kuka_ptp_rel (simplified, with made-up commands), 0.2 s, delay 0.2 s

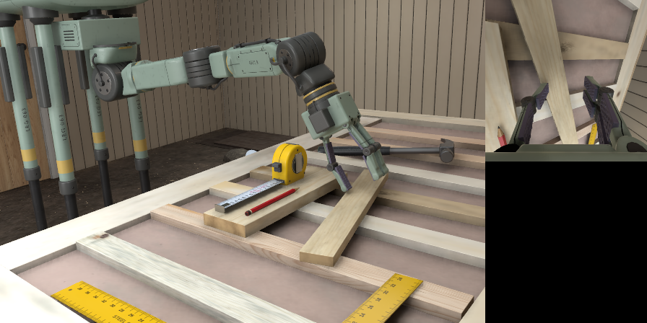R joints -7 98 92 27 -84 -69 65, 1052 -77 96, 49 2 -87, 87 5 49, 62. Torso joints 570. Camera 1464 -843 385, -64 71 -28, 75 66 -6

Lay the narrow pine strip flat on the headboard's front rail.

PTP_REL {A1 -1.04, A2 0.09, A3 0.19, A4 2.20, A5 0.52, A6 -2.43, A7 -4.95}
GRIP(62.0)
